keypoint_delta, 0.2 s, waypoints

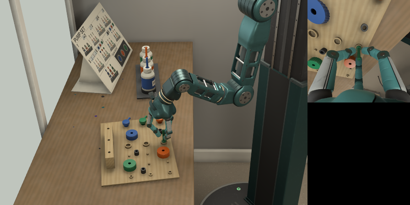R -12 1041 1324, 0 100 0, 100 0 -8, 19, tips 0 -18 152, 15 9 153, -16 9 152. Base. Camera 1094, -3 56 83, 100 5 0

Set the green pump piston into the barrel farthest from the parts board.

R500500500510500500491500501t500505500i495497499m504498500 B501500500
